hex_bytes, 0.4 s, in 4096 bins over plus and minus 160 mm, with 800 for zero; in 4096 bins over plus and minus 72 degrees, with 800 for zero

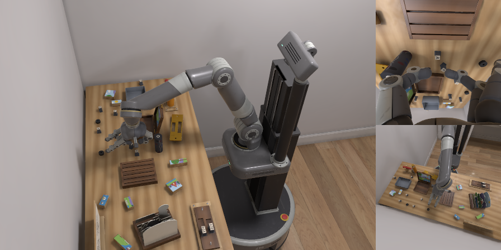R -236 1346 1230, -5 97 23, -99 -1 -17, 28, tips 0 -27 158, 30 125 157, 0 24 160, -30 124 157. Base. Camera 1433, 1 71 71, 100 -1 0

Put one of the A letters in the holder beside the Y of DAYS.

8217FE8BD80D7FC802CFF800800800800800800800800800800800800800800800
